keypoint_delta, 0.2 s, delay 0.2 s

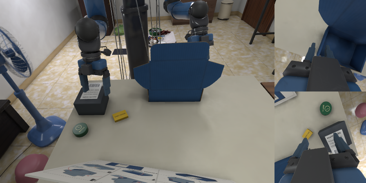R -195 392 476, -6 96 -26, -95 3 32, 88. L 254 393 613, 6 86 -50, -99 -1 -13, 34. Base. Camera 1323, -5 65 75, 100 8 0

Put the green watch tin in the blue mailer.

R500500500 L500500500 B515491514
